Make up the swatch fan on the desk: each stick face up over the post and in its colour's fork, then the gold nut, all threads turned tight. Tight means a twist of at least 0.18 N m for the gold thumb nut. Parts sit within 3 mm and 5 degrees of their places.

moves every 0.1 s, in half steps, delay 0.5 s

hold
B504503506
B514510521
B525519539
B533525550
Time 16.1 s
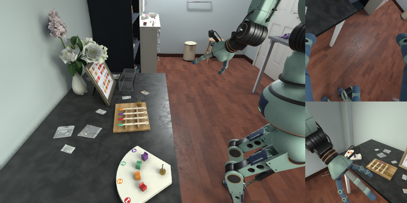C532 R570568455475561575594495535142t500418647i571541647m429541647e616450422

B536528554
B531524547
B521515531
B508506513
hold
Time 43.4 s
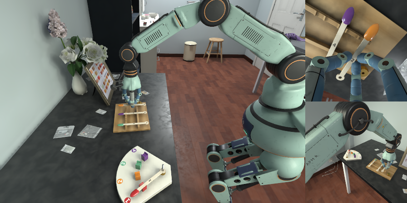C532 R477616432500600500486500599009t500483647i509505647m491505647e554514426

R506482489501500527500
R508478479502498533500
R511474463500498535500
R513474449498498534500
R518476430494496532500
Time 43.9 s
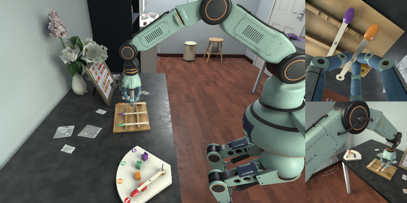C532 R477614432498600500486500599009t500483647i509505647m491505647e555512425

R522478410493496527500
R522482400491496519500
R520486398488494508500
R518490398488494500500
R518494396489494496500
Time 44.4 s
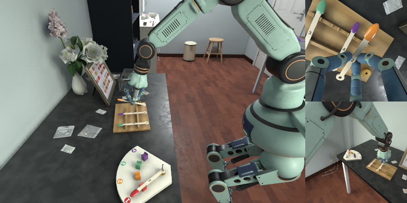C532 R479608424469595500486495599009t500483647i509505647m491505647e567496422

R520496398490494496500
R521498394490494496500
R520500396489494496500
R520504398489494496500
R520508398494494491500
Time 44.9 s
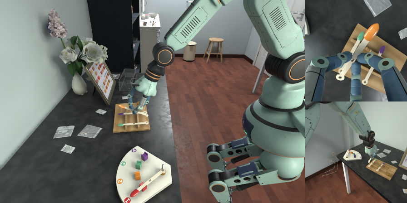C532 R484604398457590490482502598009t500483647i509505647m491505647e574489414

R518510396497494485500
R515512403504496478500
R513514415509496471500
R510516433513496470500
R505516450517498471500
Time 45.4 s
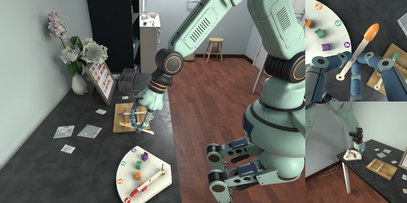C532 R490603370461590480477511597009t500483647i509505647m491505647e575489406

R502516466519498471500
R502516478519498473500
R500516488516500478500
R499512494511500486500
R501506496
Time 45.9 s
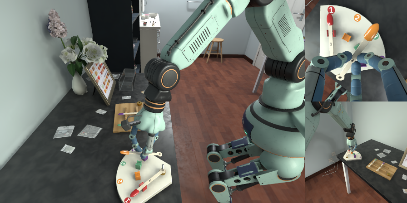C532 R495607345482597485476511596009t500483647i509505647m491505647e569499392

hold
hold
hold
R501508496
R503514494
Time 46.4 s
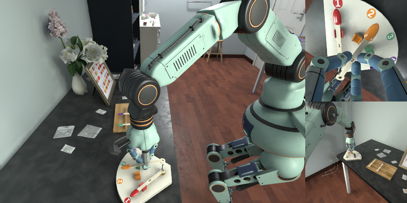C532 R496611340503600500476501597009t500483647i509505647m491505647e561514383

R503514494
R500510498
R500508500
R500506500
hold
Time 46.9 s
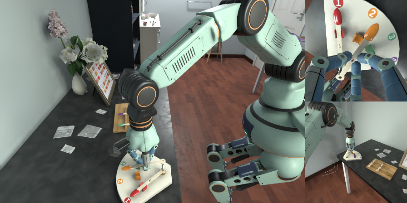C532 R496612340504600500476501597009t500483647i509505647m491505647e561514382

hold
hold
R500508500502498500500
R500516500
R500522500
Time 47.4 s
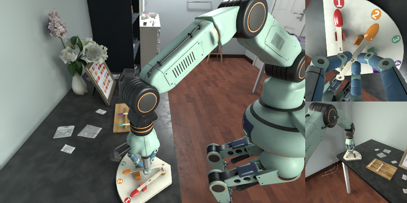C532 R497614339504600500476501597009t500483647i509505647m491505647e560516381

R500522500
R500518500
R500512500
Rt500502499
Rt500503499i501498500
Rt500505498
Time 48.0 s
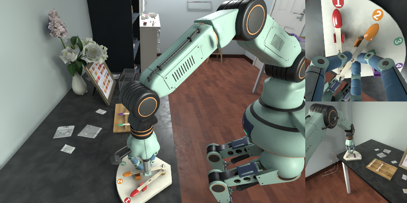C532 R497617339504600501475500597009t500483647i509505647m491505647e560517381

hold
Rt500498500i502501500m499501500
hold
Rm499501500
Rt500498500i502500500
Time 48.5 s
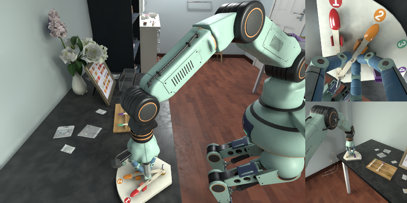C532 R497620339504600501475500597009t500483647i508506646m490505647e559519380

Ri502500500
Rm500500499
Rt500498500i503499501
Ri502499501
Ri501498500
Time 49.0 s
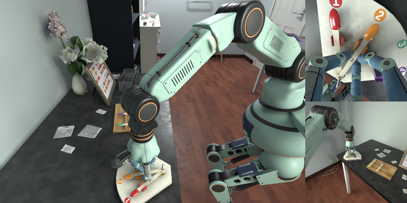C532 R497620339504600501475500597012t500481647i509507646m490506647e559519380

Rt500498499i500498500
Rt500498500i499498500
Rt500497500
Rt500496500
Ri500499500
Rt500496501i501500500
Ri502501500
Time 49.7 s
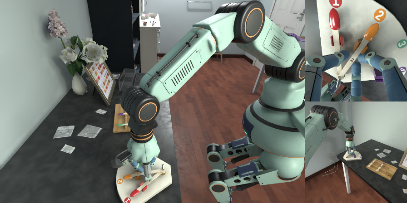C532 R497620339504600501475500597015t500478647i510506646m490506646e559519380

R502502500t500498502
R502502502t500499501
R502500502t500499501i501501500
R500496502t500498501i499500500
R500486500497500504500i499500500
R500476502494500509500
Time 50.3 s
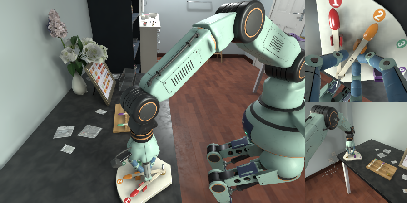C532 R497620339504600501475500597016t500476646i510506646m490506646e559519380

R501474506487500516500t500501499i500499500
R500476512481500525500t500502499
R499476520479502529500
R499478528478502531500
R495478542478502531500
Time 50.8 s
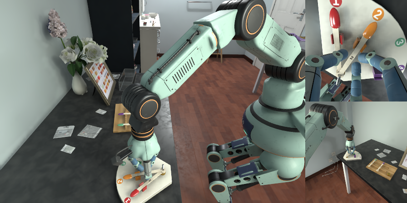C532 R497618339502600500475501597017t500475648i510507646m490506646e560517381

R490478557480504531500
R484480580490506525500
R479482598499506516500
R475486605504506511500
R475492607507508505500
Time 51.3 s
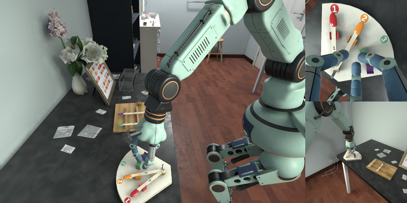C532 R496612344477596482475512596016t500476647i510506646m490506646e567501390

R475498607510508504500
R475506605510506502500
R476512599514506492500
R478516592516506478500
R479516572515506470500
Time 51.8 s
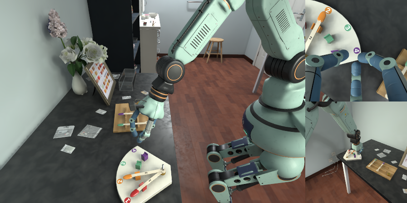C532 R490607368460589479477513597016t500477647i510506646m490506646e573492404

R483516550512504466500
R488516532511502463500
R490518521508502465500
R494516511507502471500
R497514506505502481500
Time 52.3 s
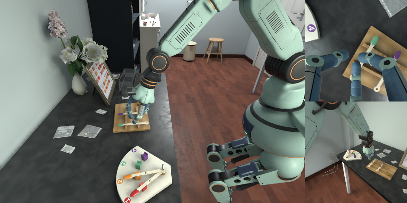C532 R483609395467594491483503599016t500477647i510506646m490506646e569494412

R500508502502500490500
R500504500
hold
hold
R500512500
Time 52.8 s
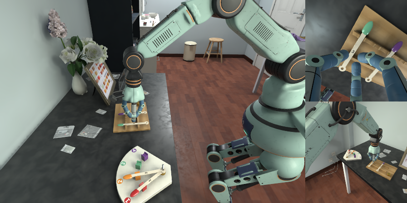C532 R481614402497600500486500599016t500477647i510506646m490506646e558507412

R500524502500500498500
R500528502
R498524500
R498520500
R500516500
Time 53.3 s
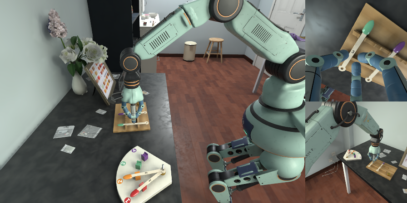C532 R481615402499600500486500599016t500477647i510506646m490506646e556509412

R500508500
Rm500499500
Rm500498500
hold
Rt500502501i498499500m501498500
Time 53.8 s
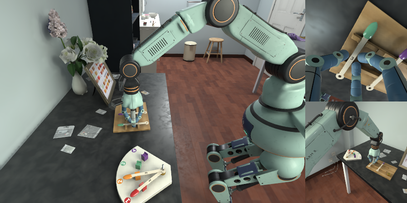C532 R481621402500600500486500599016t500477647i510506646m490506646e554513412

hold
Rm501500500
Rt500503500
Rt500503499
Rt500504499
Rt500504499
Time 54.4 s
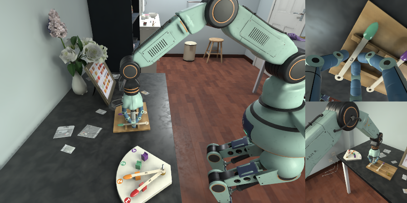C532 R481622402500600500486500599014t500477647i510506646m491504646e554514412

hold
Rm501499500
Rt500503500i500498500
hold
Rt500504499i500497500m500498500
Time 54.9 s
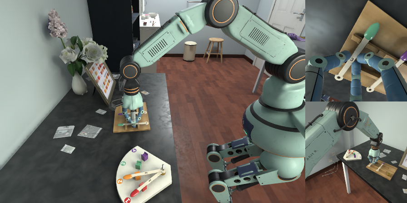C532 R481622402500600500486500599010t500481647i509505646m492505646e554514412

Rt500505498
Rm499498500
R500492500
R500480500
R500466500
